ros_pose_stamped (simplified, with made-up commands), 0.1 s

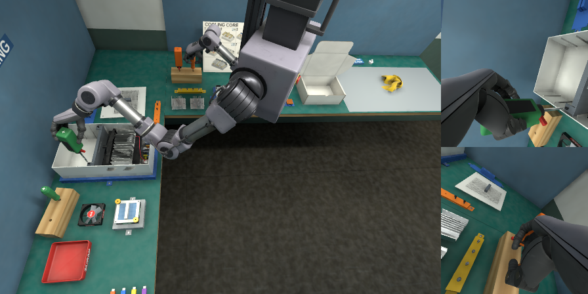R 500 -290 166, 1 -1 -100, 94 34 0, 8, tips 15 30 108, 22 62 110, 5 44 74, -11 40 66, -27 37 60. L 569 477 301, -13 54 -83, -98 -19 3, 35, tips 15 -21 124, 23 -72 126, 5 -72 125, -13 -71 121, -32 -67 110. Base. Camera -100 702 1067, 18 -51 -84, -89 -45 8
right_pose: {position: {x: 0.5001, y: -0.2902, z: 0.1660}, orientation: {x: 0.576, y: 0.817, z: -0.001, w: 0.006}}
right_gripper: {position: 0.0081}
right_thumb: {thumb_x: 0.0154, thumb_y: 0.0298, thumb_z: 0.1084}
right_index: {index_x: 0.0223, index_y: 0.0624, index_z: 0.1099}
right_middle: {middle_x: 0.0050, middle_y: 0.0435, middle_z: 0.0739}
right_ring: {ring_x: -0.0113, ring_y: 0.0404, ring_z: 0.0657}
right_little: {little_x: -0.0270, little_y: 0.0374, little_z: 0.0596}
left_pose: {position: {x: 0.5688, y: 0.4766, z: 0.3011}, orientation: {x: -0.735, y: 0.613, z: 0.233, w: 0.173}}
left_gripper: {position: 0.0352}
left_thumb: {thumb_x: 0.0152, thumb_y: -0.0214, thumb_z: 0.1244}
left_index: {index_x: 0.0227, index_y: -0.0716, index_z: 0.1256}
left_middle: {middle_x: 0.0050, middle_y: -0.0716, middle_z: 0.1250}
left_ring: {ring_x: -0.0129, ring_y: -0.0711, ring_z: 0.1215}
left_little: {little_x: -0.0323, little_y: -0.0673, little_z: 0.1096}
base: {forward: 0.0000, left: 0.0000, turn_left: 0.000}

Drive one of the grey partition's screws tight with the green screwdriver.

right_pose: {position: {x: 0.5005, y: -0.2897, z: 0.1659}, orientation: {x: 0.576, y: 0.817, z: -0.001, w: 0.006}}
right_gripper: {position: 0.0086}
right_thumb: {thumb_x: 0.0151, thumb_y: 0.0291, thumb_z: 0.1084}
right_index: {index_x: 0.0225, index_y: 0.0625, index_z: 0.1098}
right_middle: {middle_x: 0.0050, middle_y: 0.0436, middle_z: 0.0733}
right_ring: {ring_x: -0.0114, ring_y: 0.0404, ring_z: 0.0658}
right_little: {little_x: -0.0272, little_y: 0.0373, little_z: 0.0597}
left_pose: {position: {x: 0.5688, y: 0.4765, z: 0.2934}, orientation: {x: -0.733, y: 0.616, z: 0.231, w: 0.171}}
left_gripper: {position: 0.0202}
left_thumb: {thumb_x: 0.0208, thumb_y: -0.0745, thumb_z: 0.0964}
left_index: {index_x: 0.0197, index_y: -0.0398, index_z: 0.1136}
left_middle: {middle_x: 0.0050, middle_y: -0.0550, middle_z: 0.1191}
left_ring: {ring_x: -0.0120, ring_y: -0.0626, ring_z: 0.1191}
left_little: {little_x: -0.0343, little_y: -0.0651, little_z: 0.1091}
